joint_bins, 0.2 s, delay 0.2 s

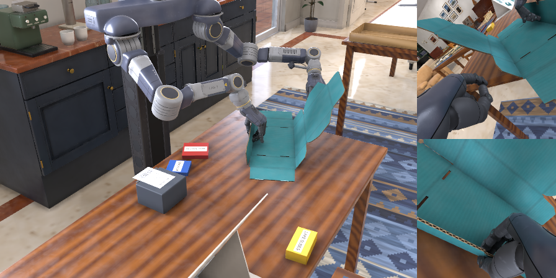R joints 3 67 -93 86 43 -69 59, 431 113 787, -13 -7 -99, 85 51 -15, 0, tips 14 37 123, 20 49 124, 3 52 124, -12 52 122, -28 87 110. L joints 84 57 -64 53 104 -85 -90, 442 493 804, 21 -23 -95, -64 70 -31, 0, tips 33 -78 94, 29 -110 121, 5 -40 64, -10 -37 59, -22 -37 55. Torso joints 515. Base. Camera 1415 -1046 1596, -64 60 -48, 69 72 -3

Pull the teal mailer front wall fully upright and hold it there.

126 128 130 127 128 123 134 0 128 128 128 128 128 128 128 128 128 128 128 128 128 128 128 128 128 128 128 128 128 128 0 128 128 128 128 128 128 128 128 128 128 128 128 128 128 128 128 128 128 128
